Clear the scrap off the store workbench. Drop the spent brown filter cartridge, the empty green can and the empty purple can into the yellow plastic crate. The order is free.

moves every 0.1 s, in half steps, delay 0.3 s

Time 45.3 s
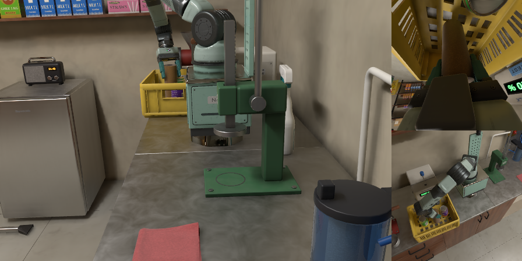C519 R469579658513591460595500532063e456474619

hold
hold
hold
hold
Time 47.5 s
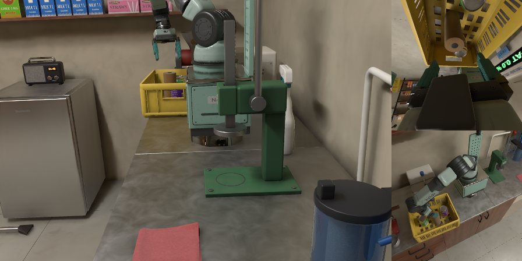C519 R466558664513591460595500531094e459466616

hold
hold
hold
hold
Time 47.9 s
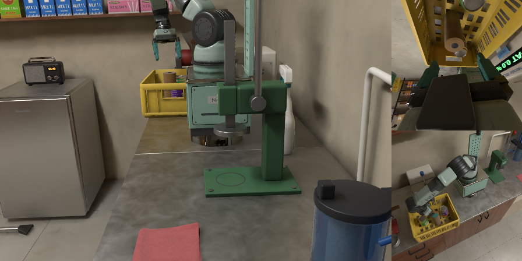C519 R466558664513591460595500531094e459466616

done
